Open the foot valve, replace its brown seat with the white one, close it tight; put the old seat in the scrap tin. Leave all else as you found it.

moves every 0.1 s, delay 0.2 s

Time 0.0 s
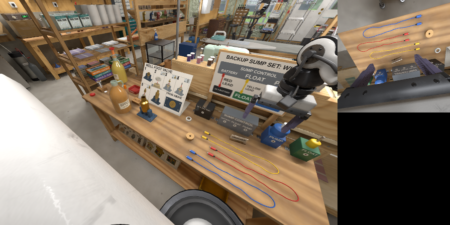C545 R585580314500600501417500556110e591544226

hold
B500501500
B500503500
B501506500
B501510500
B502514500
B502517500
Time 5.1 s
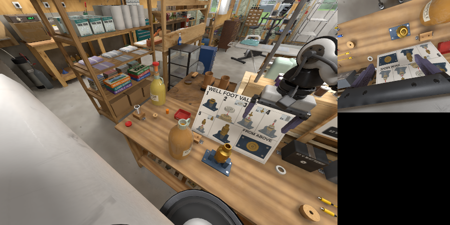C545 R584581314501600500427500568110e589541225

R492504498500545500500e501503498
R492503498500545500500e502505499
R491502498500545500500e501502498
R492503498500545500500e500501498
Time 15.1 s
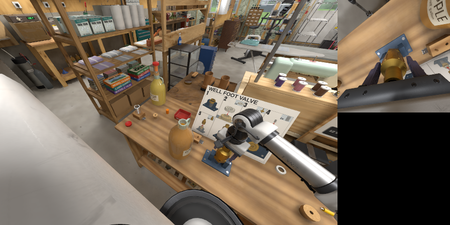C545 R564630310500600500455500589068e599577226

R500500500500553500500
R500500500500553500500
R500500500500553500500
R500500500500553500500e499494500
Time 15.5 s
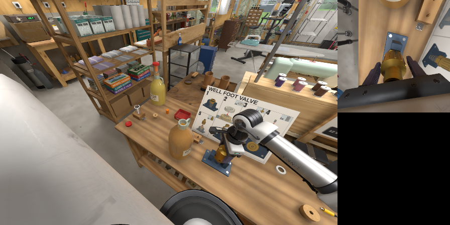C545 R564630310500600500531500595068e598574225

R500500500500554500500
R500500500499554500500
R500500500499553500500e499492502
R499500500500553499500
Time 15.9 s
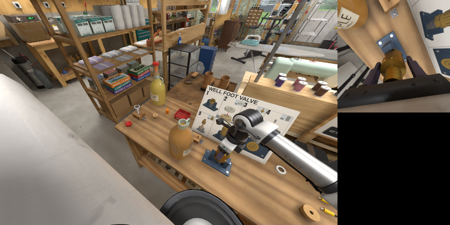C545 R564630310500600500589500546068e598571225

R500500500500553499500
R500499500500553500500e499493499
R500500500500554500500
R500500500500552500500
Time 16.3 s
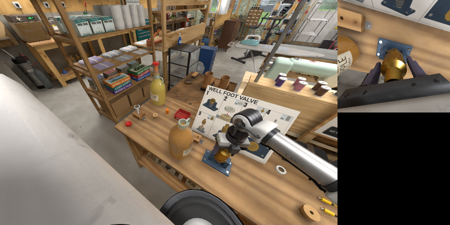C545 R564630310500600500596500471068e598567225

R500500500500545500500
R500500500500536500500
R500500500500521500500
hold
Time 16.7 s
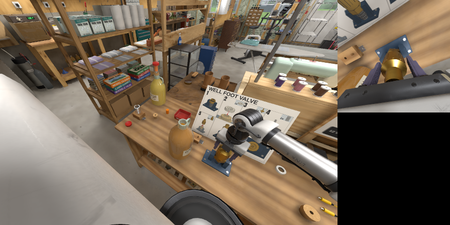C545 R564630310500600500557500418068e597563225

hold
R500500500500500500460
R500500500500500500460
R500500500500500500460
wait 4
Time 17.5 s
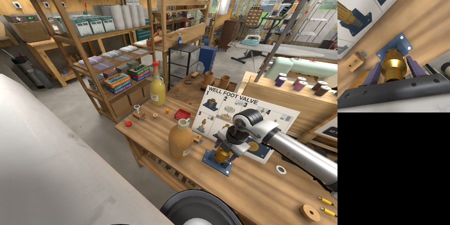C545 R564630310500600500552500414068e597563225

R500500500500500500460
R500500500500500500490
R500500500500500500490
R500500500500500500490
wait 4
R500500500500492500500
R500499500500481500500
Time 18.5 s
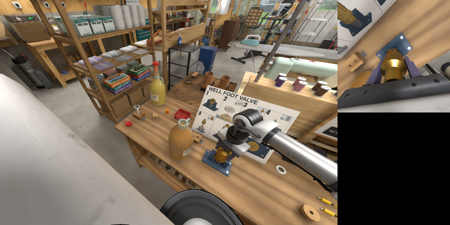C545 R564630309500600500552500414056e597563225

R500499500500465500500
R500499500500452500500e502512502
R500499500500446500500
R500499500500444500500
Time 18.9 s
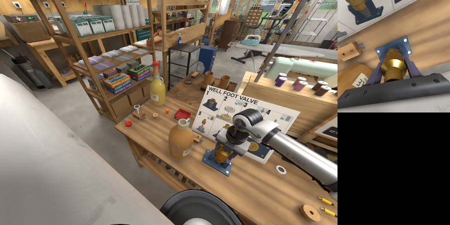C545 R564630309500600500585500447056e597566225

R500499500500444500500
R500499500500444500500
R500499500500444501500
R500500500500444501500
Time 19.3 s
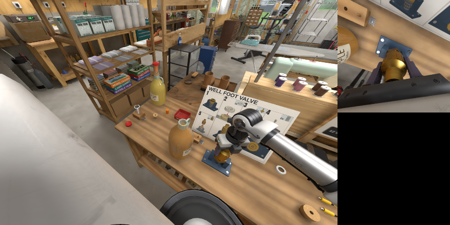C545 R564630309500600500597500525056e598570225

R500500500500444501500
R500500500500444501500
R501500500500444501500
R501500500500444501500e501513499
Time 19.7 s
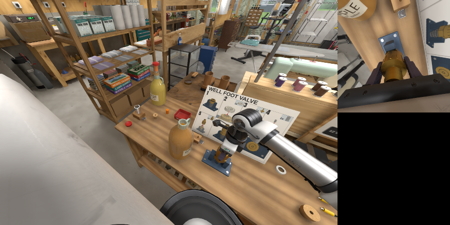C545 R564630309501600500548500588056e598573226

R501500500500444501500
R501500500500444501500
R501500501500444501500
R501500501499444501500
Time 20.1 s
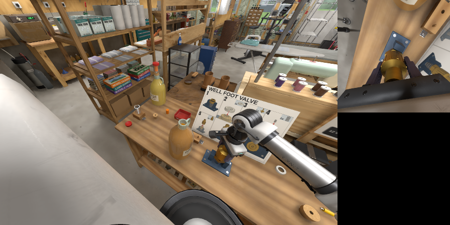C545 R564630309501600500468500595056e599577226

R501500501499444501500
R501500501500444500500
R501500501500444500500
R501500501500446500500
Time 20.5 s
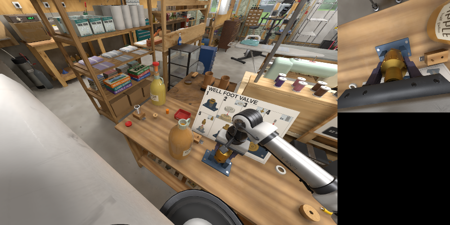C545 R564630309500600500409500542056e599579226

R501500501500458500500
R501500501500473500512
R501500501500487500500
hold
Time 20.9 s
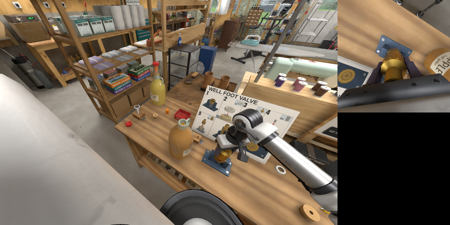C545 R564630309500600500402500482056e599581226

hold
R499500500500502500500
R499500500500514500500e500502501
R500500500500527500500
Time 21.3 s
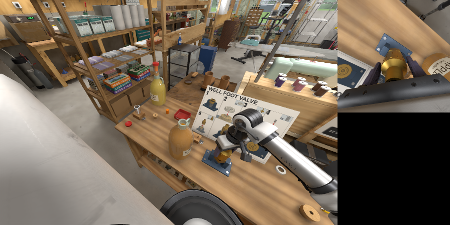C545 R564630310500600500402500479068e599581226

R500500500500540500500
R500500500500549500500
R500500500500553500500
R500500499500553500500
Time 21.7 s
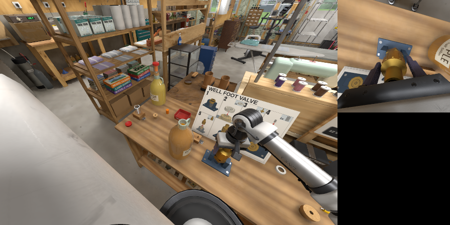C545 R564630310500600500405500532068e599580226

R500500499500553500500
R500500500500554500500e500496499
R500500500500554500500
R500500500500553500500
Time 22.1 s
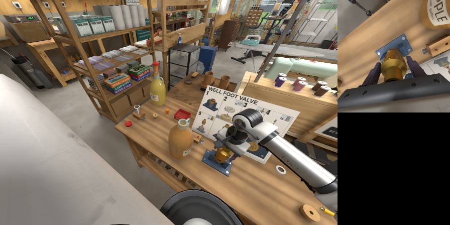C545 R564630309500600500455500589068e599577226

R500500500500553500500
R500500500500553500500
R500500500500553500500
R500500500500554500500e500497498
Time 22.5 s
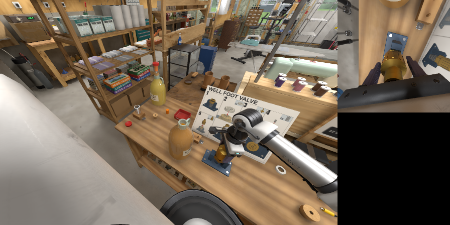C545 R564630309500600500531500595068e598574226

R500500500500554500500
R500500500500553500500
R500500500500553500500
R499500500500553500500
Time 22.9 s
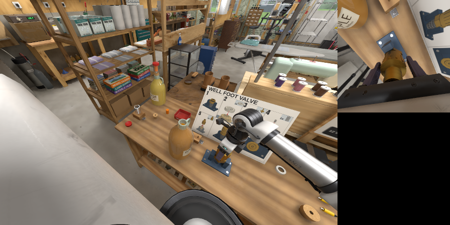C545 R564630309500600500589500546068e598571225

R500500500500553500500
R500500500500553499500
R500500500500554499500
R500499500500552500500e498493502
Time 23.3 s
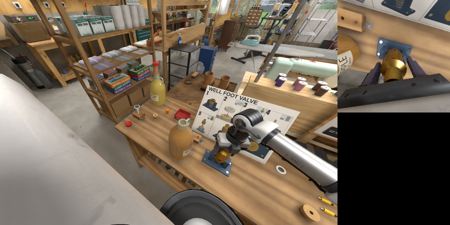C545 R564630309500600500596500471068e597567225

R500500500500545500500
R500500500500536500500
R500500500500521500500
hold
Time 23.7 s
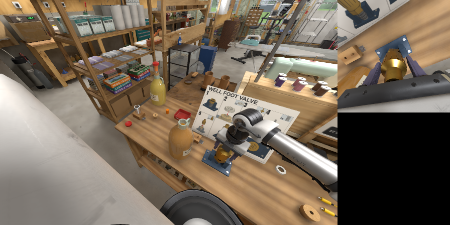C545 R564630309500600500558500418068e597564225

hold
R500500500500500500460
R500500500500500500460
R500500500500500500460
hold
R500500500500500500460
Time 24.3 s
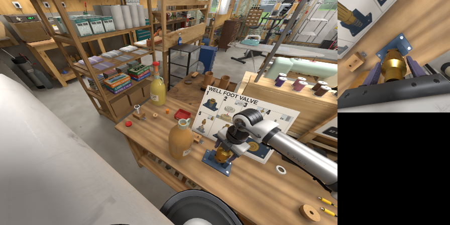C545 R564630309500600500552500414068e597563225

R500500500500500500490
R500500500500500500490
R500500500500500500490
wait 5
R500500500500492500500
R500499500500481500500
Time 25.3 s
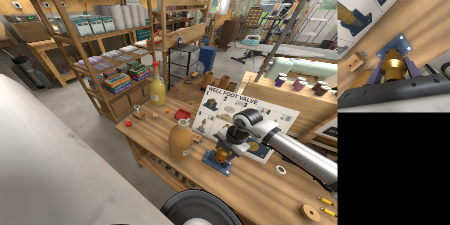C545 R564630309500600500552500414056e597563225

R500499500500465500500
R500499500500452500500
R500499500500446500500
R500499500500444500500
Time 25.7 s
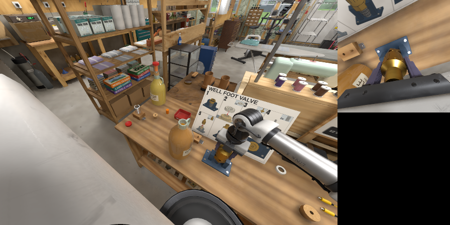C545 R564630309500600500585500447056e597566225

R500499500500444501500
R500499500500444501500e502513500
R500499500500444501500
R500499500500444501500
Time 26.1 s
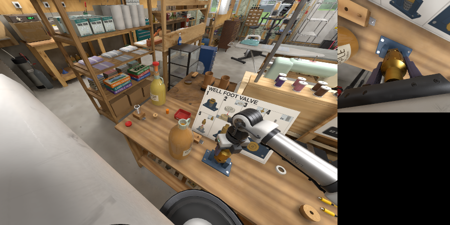C545 R564630309500600500597500525056e598570225

R500500500500444501500
R501500500500444501500
R501500500500444501500
R501500500500444501500
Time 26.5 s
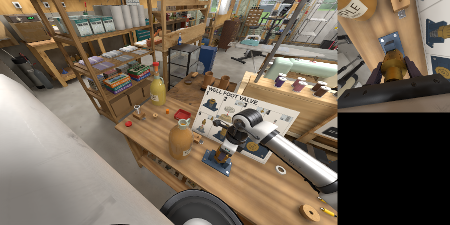C545 R564630310500600500548499588056e598574225

R501500500500444501500
R501500500500444501500e500510502
R501500501500444500500
R501500501500444500500
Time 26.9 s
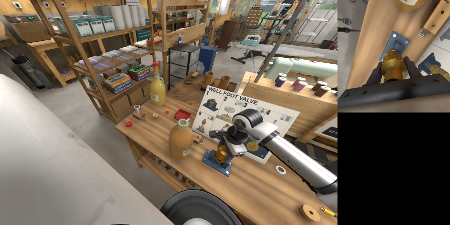C545 R564630309500600500468500595056e599577225

R501500501500444500500
R501500501500444500500
R501500501500444500500e501507502
R501500501500446500500
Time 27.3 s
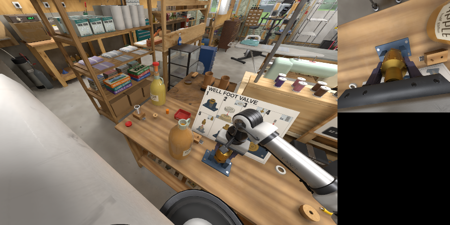C545 R564630309500600500409500542056e599580226

R501500501500458500500
R501500501500473500512
R501500501500487500500
hold
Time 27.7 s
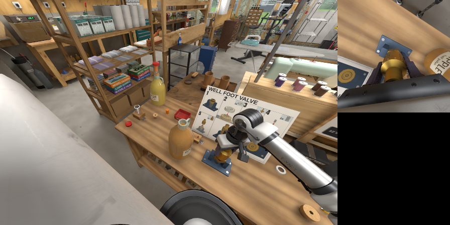C545 R564629309500600500402500482056e599582226

hold
hold
hold
R499500500499502500500
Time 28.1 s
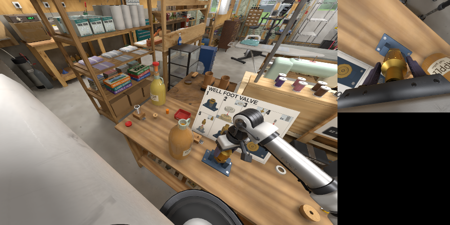C545 R564629310500600500402500478068e599582226

R499500500499514500500
R500500500500527500500
R500500499500540500500
R500500499500549500500e500499498
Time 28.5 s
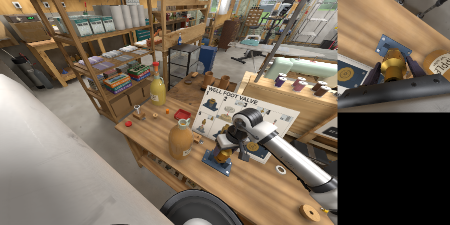C545 R564629310500600500400500497068e599581226

R500500500500553500500
R500500501500553500500
R500500500500553500500
R500500500500553500500
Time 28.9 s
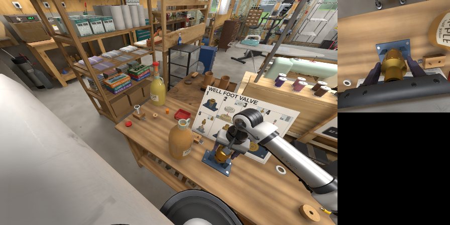C545 R564630310500600500424500565068e599579226

R500500500500554500500
R500500500500554500500
R500500500500553500500
R500500500500553500500e499495501
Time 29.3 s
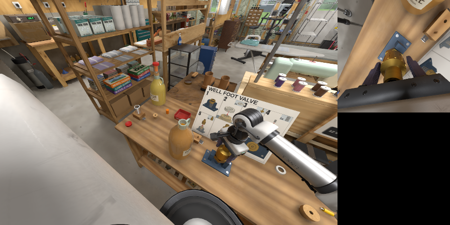C545 R564630310500600500493500600068e598576226

R500500500500553500500
R500500500500553500500
R500500500500554500500
R499500500500554500500
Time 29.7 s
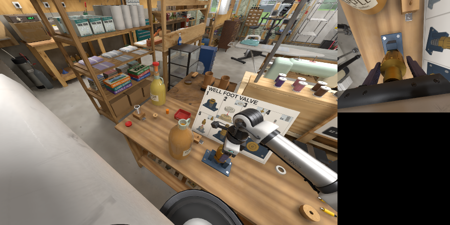C545 R564630310500600500564500577068e598573225

R500500500499553500500e500493499
R500500500499553500500
R500500500500553499500
R500499500500553499500
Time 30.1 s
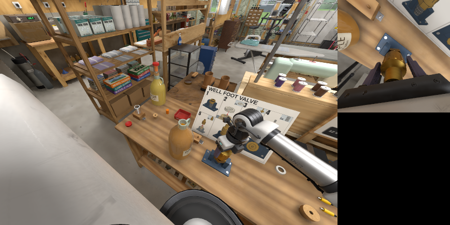C545 R564630310500600500600501509068e598570225

R500499500500554500500
R500500500500552500500e499494499
R500501500500545500500
R500500500500536500500
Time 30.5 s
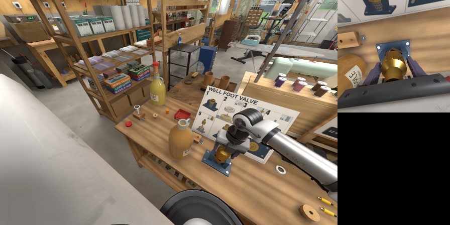C545 R564630310500600500578500437068e597565225

R500500500500521500500
hold
R500500500
R500500500500500500460
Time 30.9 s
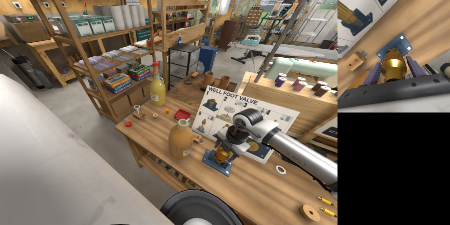C545 R564630310500600500552500415068e597564225

R500500500500500500460
R500500500500500500460
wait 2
R500500500500500500460
R500500500500500500490
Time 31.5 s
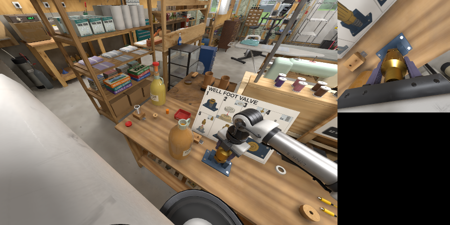C545 R564630310500600500552500414056e597564225

R500500500500500500490
R500500500500500500490
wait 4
R500499500500492500500
R500498500500481500500
R500498500500465500500
R500498500500452500500
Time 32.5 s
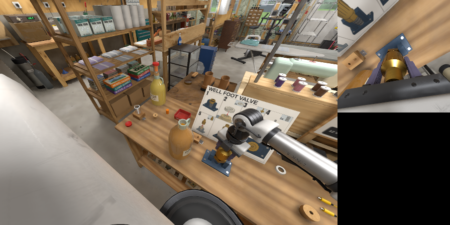C545 R564630309500600500562500422056e597564225

R500498500500446500500
R500498500500444500500
R500498500500444500500
R500499500500444501500
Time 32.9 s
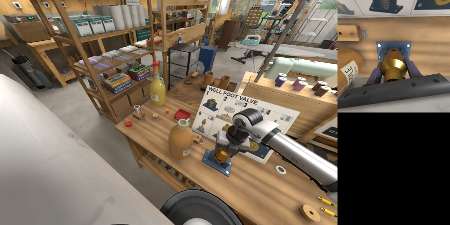C545 R564630309500600500599500485056e598568225

R500499500500444501500e502514499
R500499500500444501500
R500499500500444501500
R500499500500444501500
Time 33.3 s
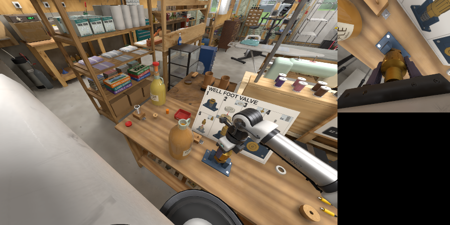C545 R564629309501600500579500562056e598572225

R501499500500444501500
R501499500500444501500
R501499500500444501500
R501499500500444501500
